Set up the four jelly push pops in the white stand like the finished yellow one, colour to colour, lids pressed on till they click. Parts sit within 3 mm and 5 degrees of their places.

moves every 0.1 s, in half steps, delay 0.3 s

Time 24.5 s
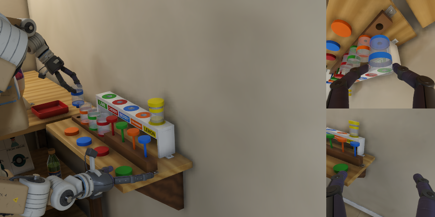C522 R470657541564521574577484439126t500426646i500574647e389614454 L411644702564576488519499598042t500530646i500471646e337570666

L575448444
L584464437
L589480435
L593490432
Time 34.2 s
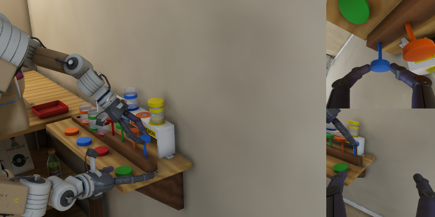C522 R470657540563521574577484439126t500426646i500574647e389614454 L478656599564576488519500598034t500525646i500474646e384593636

L494402526e509450532
L488406545
L485414563
L481426579
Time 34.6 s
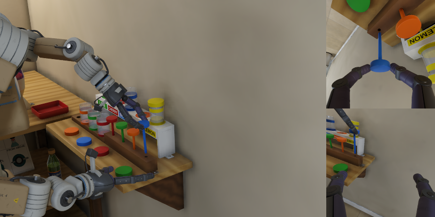C522 R470657540563521574577484439126t500426646i500574647e389614454 L478640601565575488519500598034t500525646i500474646e385586641

L481434589
L479446593
L480454596
L479456599
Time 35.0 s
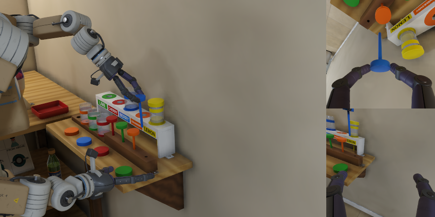C522 R470657540563521574577484439126t500426646i500574647e390614454 L475624615565575488519500598034t500525646i500474646e381576650

L479458599
L479462599
L478466601
L478472595
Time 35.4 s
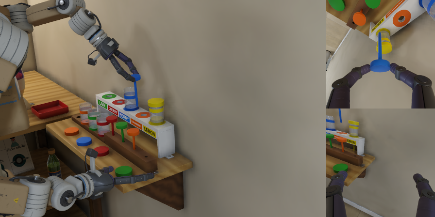C522 R470657540563521574577484439126t500426646i500574647e389614454 L470614635565575488519500598034t500525646i500474646e374570658

L481480587
L484496571
L488516549
L491540527
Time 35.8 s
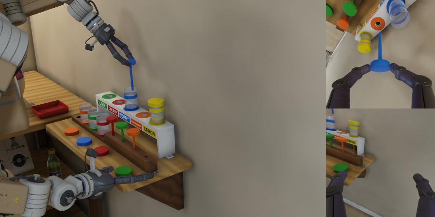C522 R470657540563521574577484439126t500426646i500574647e389614454 L466608656565575487519500598034t500525646i500474646e368564662

L496562509
L498570499
L500568496
L499550497
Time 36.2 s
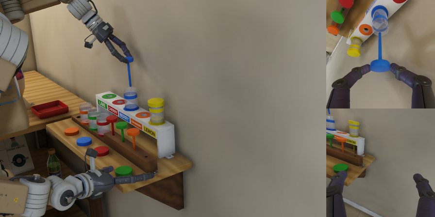C522 R470657540564521574577484439126t500426646i500574647e389614454 L464614665564575487519500598034t500525646i500474646e367566662

L499532497
L497518497
hold
hold
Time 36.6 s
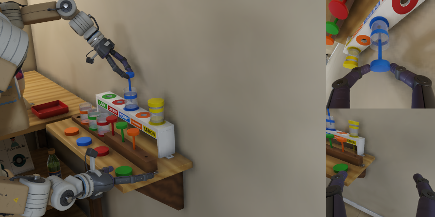C522 R470657541563521574577484439126t500426646i500574647e389614454 L464627666564576488519500598034t500525646i500474646e367572660

hold
hold
hold
L500496494
hold
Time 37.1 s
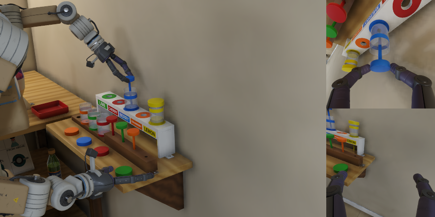C522 R470657540564521574577484439126t500426646i500574647e389614454 L464629665564575488519500598034t500525646i500474646e367572660

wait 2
L499498497
L500500500498500504500
L500504500500500506500
L500504500
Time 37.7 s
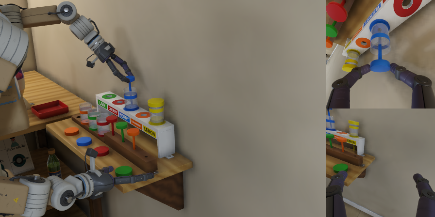C522 R470657540564521574577484439126t500426646i500574647e389614454 L464629665564575488519500598034t500525646i500474646e367573660

L499508497
L499510497
L499510497
L499508497
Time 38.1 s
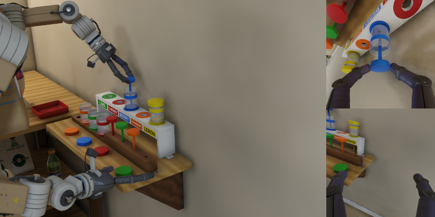C522 R470657540564521574577484439126t500426646i500574647e389614454 L465630665562577487519501598034t500525646i500474646e369572659

L499508497
L499508497
L497508497
L497508497
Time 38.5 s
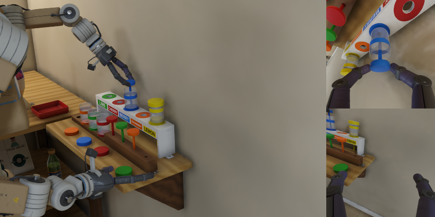C522 R470657540564521574577484439126t500426646i500574647e389614454 L465633665562577487519501598034t500525646i500474646e369573659

L498508499
L499510497
L499506497
hold
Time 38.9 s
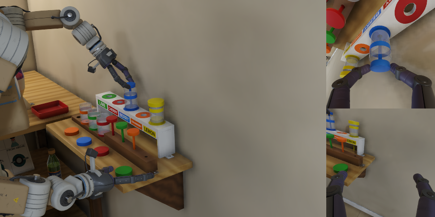C522 R470657540564521574577484439126t500426646i500574647e389614454 L464635665562577487519501598034t500525646i500474646e369574658

hold
Lt500492498i500512497
Lt500497499i500504499
Lt500501500i500499500
Lt500503500i500497500
Lt500505500i500495500
Lt500506500i500495500
Li500497500
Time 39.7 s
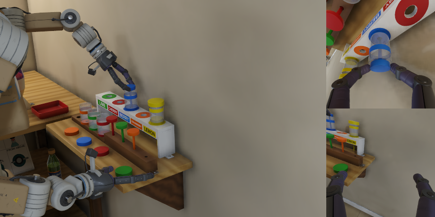C522 R470657540564521574577484439126t500426646i500574647e389614454 L465637665562577487519501598037t500526646i500473646e369575658

hold
hold
hold
L492478494t500510500i500490500
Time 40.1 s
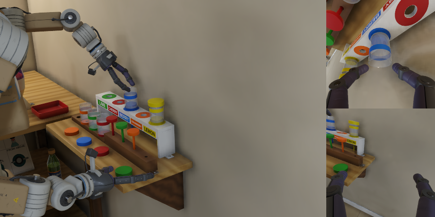C522 R470657540564521574577484439126t500426646i500574647e389614454 L465637665562577488519501598047t500532646i500468646e369575658

L483462489500496500500
L462464476500492500500
L442482463500488500500
L421506455500482500500
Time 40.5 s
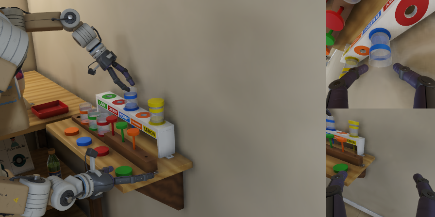C522 R470657540563521574577484439126t500426646i500574647e389614454 L464634665562577488518501598056t500537646i500465646e367574660

L410526450500476500500
L411546453499474502500
L416562461499472502500
L425574471500472500500
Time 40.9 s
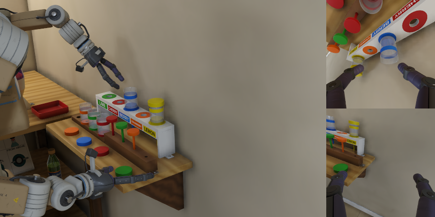C522 R470657540563521574577484439126t500426646i500574647e389614454 L451633658563577495507500600067t500542646i500459646e350579663

L429584477500472500500e437532485
L435586484500474500500
L438588488500474500500
L445578491500480500500
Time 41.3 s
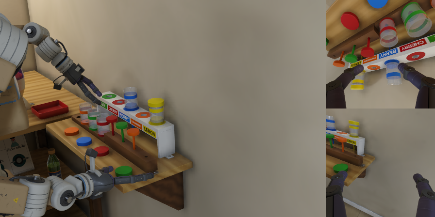C522 R470657540563521574577484439126t500426646i500574647e390614454 L434647652562578508487500599067t500542646i500459646e335586660

L454572492502484501500
L467552495503490499500
L476536496500494500500
L488516497500496500500
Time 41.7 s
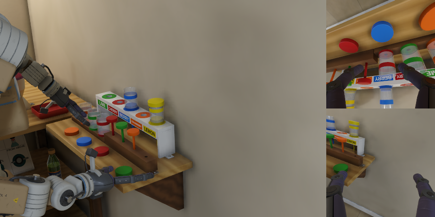C522 R470656540563521574577484439126t500426646i500574647e389614454 L422664650560578518471500596067t500542646i500459646e327592655

hold
hold
hold
hold
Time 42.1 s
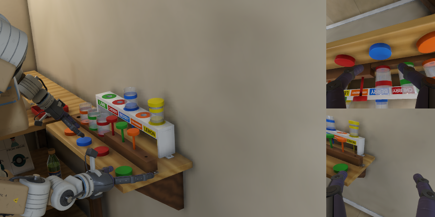C522 R470657541563521574577484439126t500426646i500574647e390614454 L418671650559578521466500594067t500542646i500459646e326595653

L506512500
L514530503
L514536503
L509534504
L503524499
